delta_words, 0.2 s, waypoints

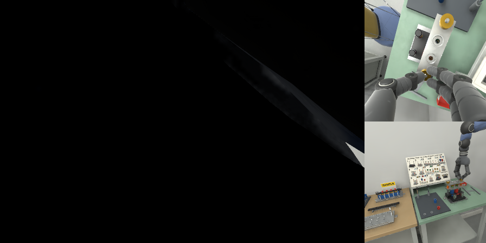R -28 410 438, -1 100 0, 78 0 63, 3, tips 0 -12 172, 15 12 177, -15 14 177. Camera 1435, -1 53 85, 100 2 0

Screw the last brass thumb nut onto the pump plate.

R down 4 near 1 tipaway 0 open 16t500489504i500511501m500508501
